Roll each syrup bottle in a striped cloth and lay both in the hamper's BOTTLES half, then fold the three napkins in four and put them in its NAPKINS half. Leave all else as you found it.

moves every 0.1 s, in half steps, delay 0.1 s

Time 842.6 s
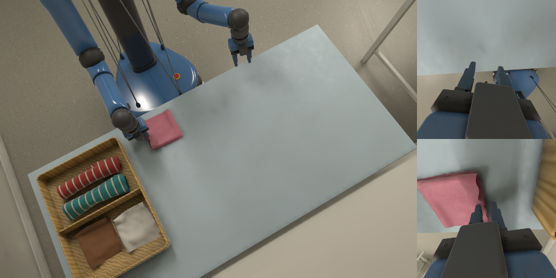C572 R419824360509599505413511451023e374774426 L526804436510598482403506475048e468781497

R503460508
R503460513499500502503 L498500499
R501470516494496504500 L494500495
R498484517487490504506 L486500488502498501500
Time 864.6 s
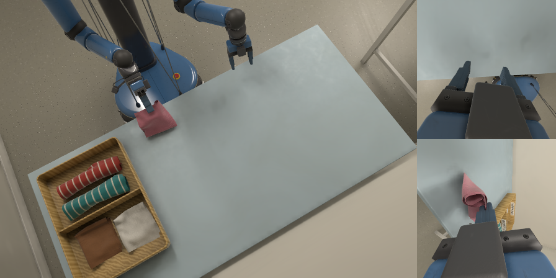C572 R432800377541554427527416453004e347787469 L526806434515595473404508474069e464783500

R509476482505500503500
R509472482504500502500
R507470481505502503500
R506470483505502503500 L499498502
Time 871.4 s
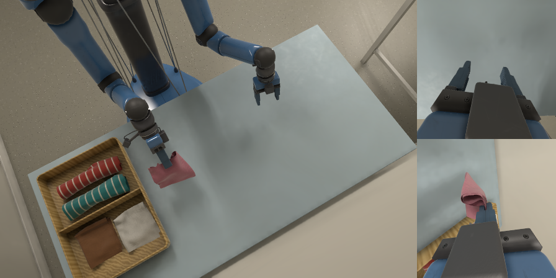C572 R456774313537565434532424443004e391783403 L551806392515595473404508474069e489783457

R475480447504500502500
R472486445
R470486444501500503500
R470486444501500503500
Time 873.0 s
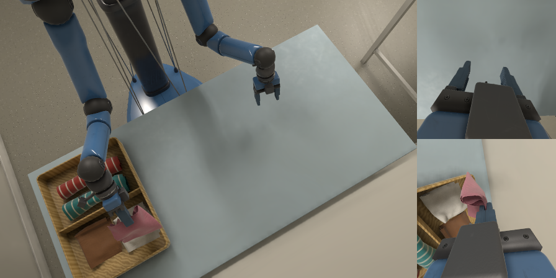C572 R427768263535570438534429438004e389767368 L551806392515595473404508474069e489783457

R478506469
R486514479
R492522489501500503500
R495530493
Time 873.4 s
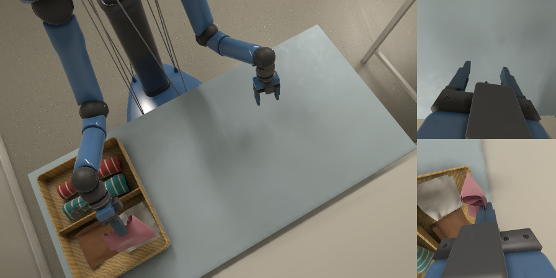C572 R423771257535571438534429438004e387764364 L551806392515595473404508474069e489783457

R495534493500500500500
R496536496
R497532496
R497528496
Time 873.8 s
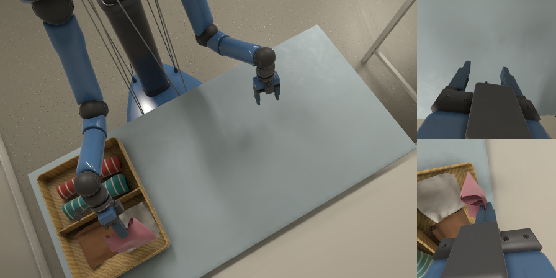C572 R422778255534571439535430438004e386765365 L551806392515595473404508474069e489783457

R498520499
R499512502
R500502500
hold
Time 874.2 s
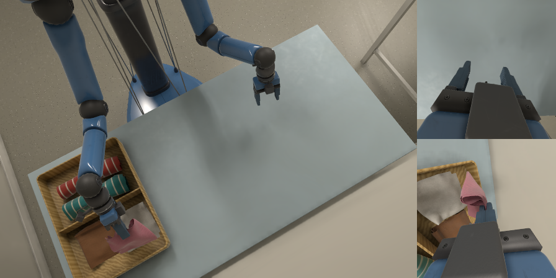C572 R421782255534571438535429438004e386766366 L551806392515595473404508474069e489783457

hold
hold
hold
hold
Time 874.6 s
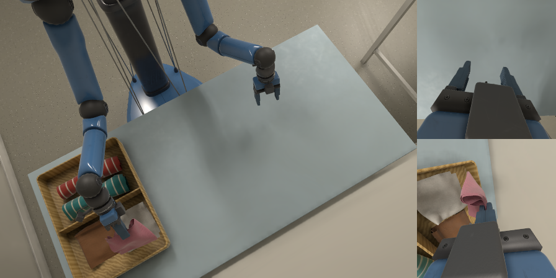C572 R421782255534571438535429438004e386766366 L551806392515595473404508474069e489783457

hold
hold
hold
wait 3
R502502496
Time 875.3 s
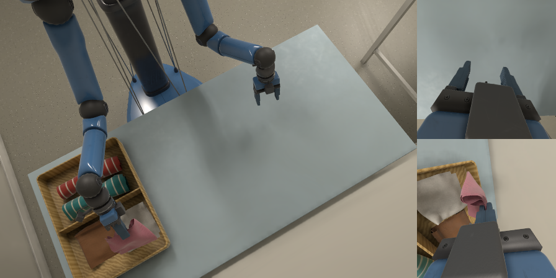C572 R421782255534571438535429438004e386766366 L551806392515595473404508474069e489783457

R503508490498500499500
R505512487496500498500
R505514487496500498500
R505514487496500498500
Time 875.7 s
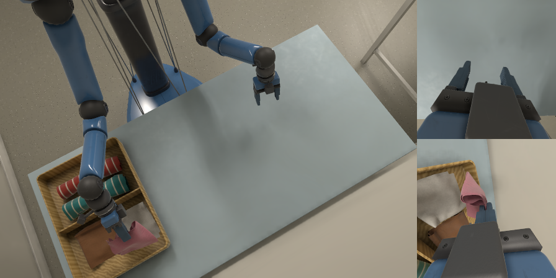C572 R422784253535570437534428439004e386765365 L551806392515595473404508474069e489783457

R504514488
R503516495
R499518502
R498518504
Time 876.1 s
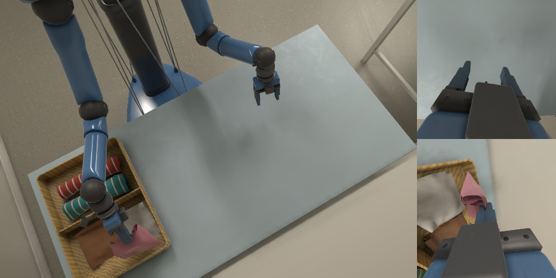C572 R423789251535569436534427440004e386765365 L551806392515595473404508474069e489783457

R497518505
R496518507
R493516510504500502500
R492514512505500503500
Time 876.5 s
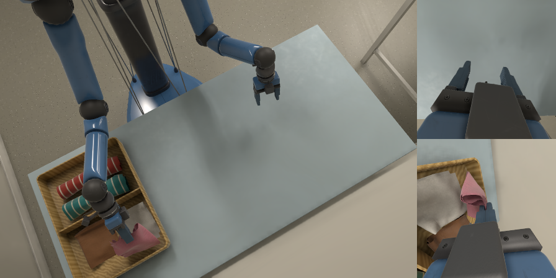C572 R422792252535569437534428440004e386766366 L551806392515595473404508474069e489783457

R493514514505500503500
R492516516505500503500
R491516518507500504500
R490518520507500504500
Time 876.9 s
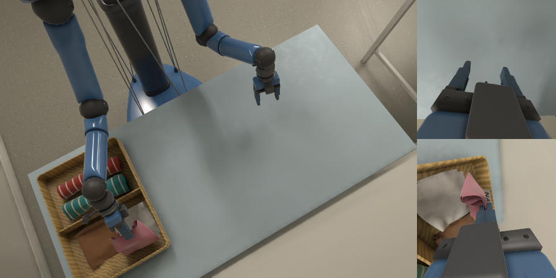C572 R420796256534573440536432436004e385768368 L551806392515595473404508474069e489783457

R490520520509500504500
R490522520509500504500
R490520520509500504500
R490522520510500507500
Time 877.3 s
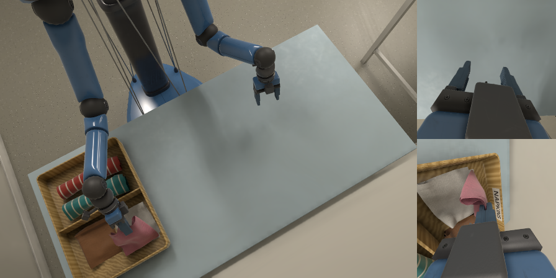C572 R418801260531578445538437432004e385769370 L551806392515595473404508474069e489783457

R490522520510500507500
R490522520511500505500
R489520521513500506500
R489520521513500506500
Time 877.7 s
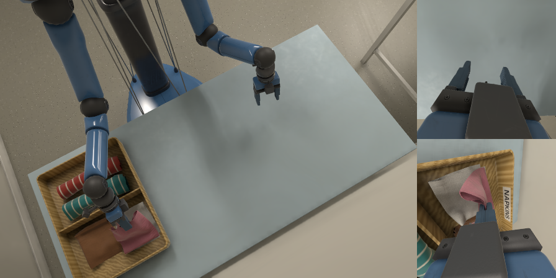C572 R416805264528583451540444428004e385769370 L551806392515595473404508474069e489783457

R490520520513500506500
R490520520513500506500
R491518518512500508500
R491518518512500508500
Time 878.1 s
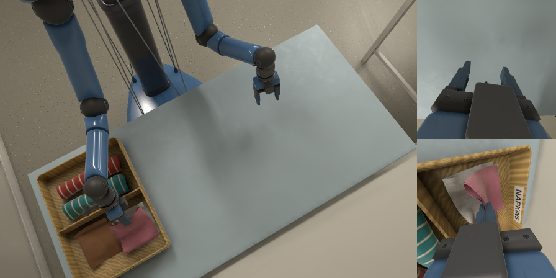C572 R414810268523588459543453423004e385769370 L551806392515595473404508474069e489783457

R492516516511500505500
R492516516511500505500
R492514516511500505500
R494512513509500504500
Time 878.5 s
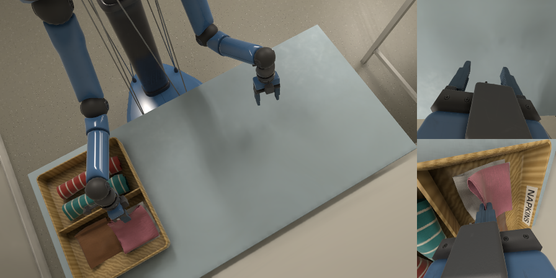C572 R412814272518593467545462419004e385769369 L551806392515595473404508474069e489783457

R496508509507500504500
R497504505
hold
hold
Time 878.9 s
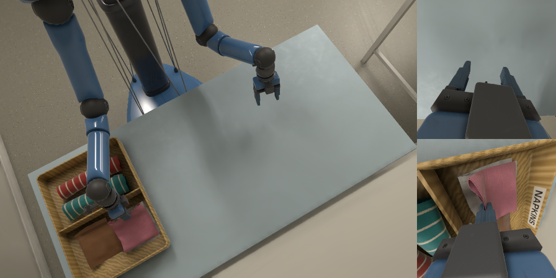C572 R411815273517594470546466418004e385768369 L551806392515595473404508474069e489783457

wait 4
R499504502502500501500
R499508502
R499512502
R499514502502500501500
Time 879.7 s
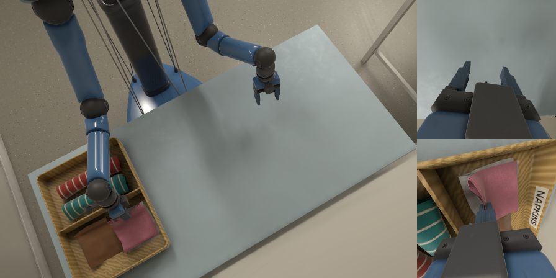C572 R411816274517594471546467418004e385768369 L551806392515595473404508474069e489783457

R499514502
R500510500500500500505
R499506502
R499502502500500500510
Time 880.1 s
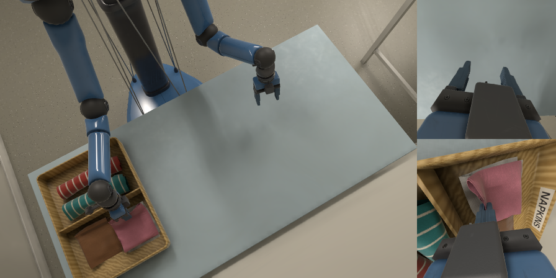C572 R411819274516594472546467418004e385768369 L551806392515595473404508474069e489783457

R500500500
hold
hold
R500500500500500500506
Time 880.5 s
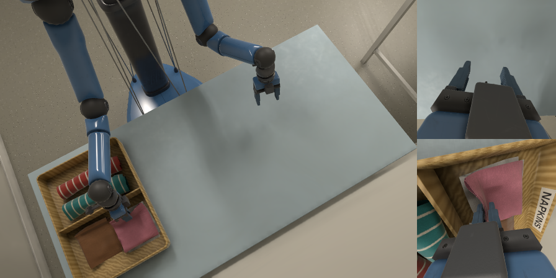C572 R411820274516595472546467417014e385768369 L551806392515595473404508474069e489783457

hold
hold
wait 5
R498500504504500502500
R497500505504500504500
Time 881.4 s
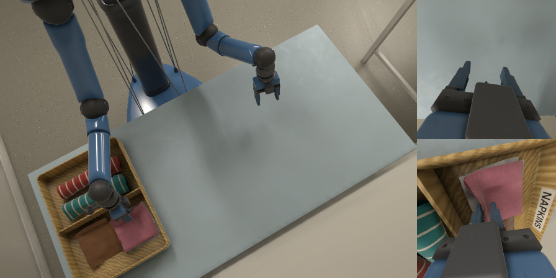C572 R411820274516595472546467417020e385768369 L551806392515595473404508474069e489783457

R497500505506500505500
R496502507509500504500
R496502509509500504500
R496502509509500504500
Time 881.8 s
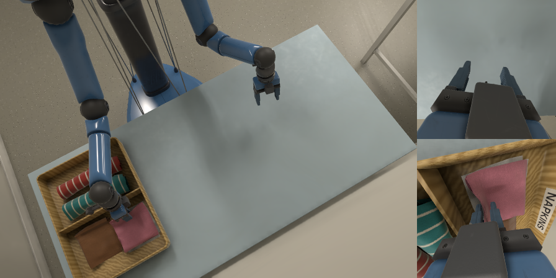C572 R410820275513596476547473416020e386767367 L551806392515595473404508474069e489783457

R494502508509500504500
R494500508509500504500
R495500511509500504500
R495500511509500504500
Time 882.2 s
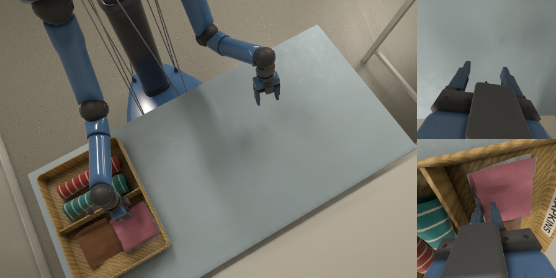C572 R409820277510598483548480414020e387765365 L551806392515595473404508474069e489783457

R496500509509500504500
R496498507507500504500
R498494504
R499490502
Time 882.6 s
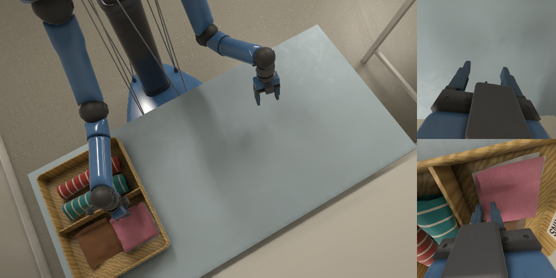C572 R408821279507599489549487413020e387763363 L551806392515595473404508474069e489783457

R499484502
R499480502498500499500
R500476500
R500474500498500499500
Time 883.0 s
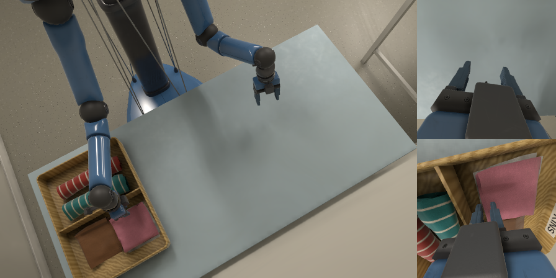C572 R408817279507599489549487414020e387764364 L551806392515595473404508474069e489783457

R501468494495500497500
R501464489493500496500
R500458487491500496500
R498452486489500495514
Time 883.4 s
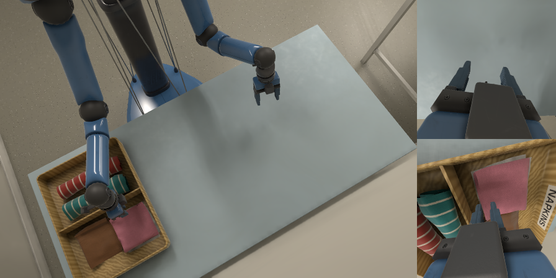C572 R408809277509598484548482414020e387764364 L551806392515595473404508474069e489783457

R493448487489500495500
R488446487489500495527
R482444487490500493500
R476442486492500494529
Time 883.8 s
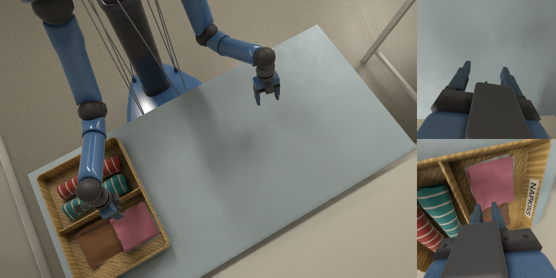C572 R406798274513596476547473416038e385764363 L551806392515595473404508474069e489783457

R474442485491500496500
R474444485491500496509
R468446488493500496500
R462448490493500496509
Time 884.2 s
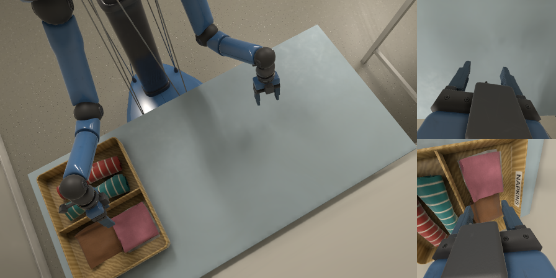C572 R401787271516594471546467418068e382763362 L551806392515595473404508474069e489783457

R459450493495500497500
R460454495495500497508
R464462495495500497500
R472472497496500498500
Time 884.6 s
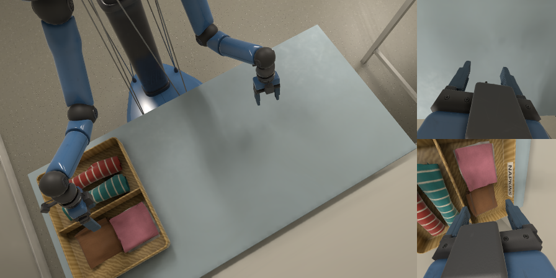C572 R393776270519592466545462420085e378761359 L551806392515595473404508474069e489783457

R485484499
hold
hold
hold
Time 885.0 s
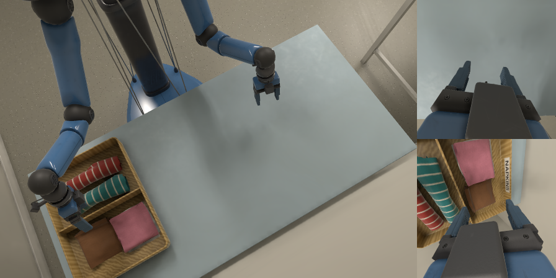C572 R389772269519592465545460420085e376760358 L551806392515595473404508474069e489783457

hold
hold
R499500502
hold
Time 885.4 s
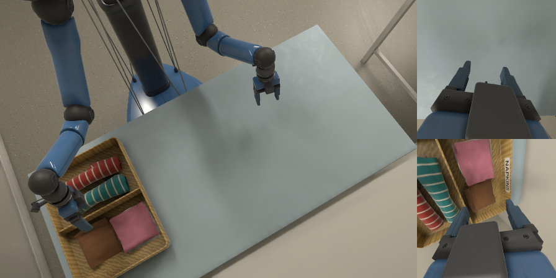C572 R389772269519592465545460420085e376760358 L551806392515595473404508474069e489783457

hold
hold
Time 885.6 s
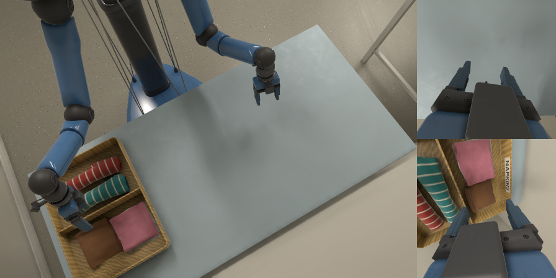C572 R389772269519592465545460420085e376760358 L551806392515595473404508474069e489783457

hold
hold
hold
hold
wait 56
done
